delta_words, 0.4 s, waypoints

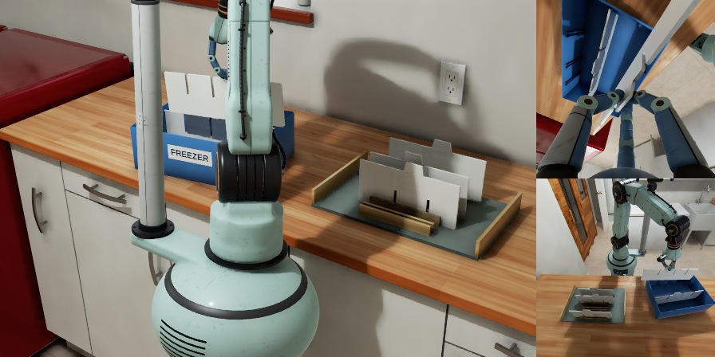R -113 595 1718, -11 99 11, -52 4 -85, 1, tips 0 -10 147, 5 5 146, -5 5 146. Base. Camera 882, -1 46 89, 100 2 0

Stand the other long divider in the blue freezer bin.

R left 38 down 6 away 25 ccw 6 tipleft 1 open 8t500518490i482488486m519487485
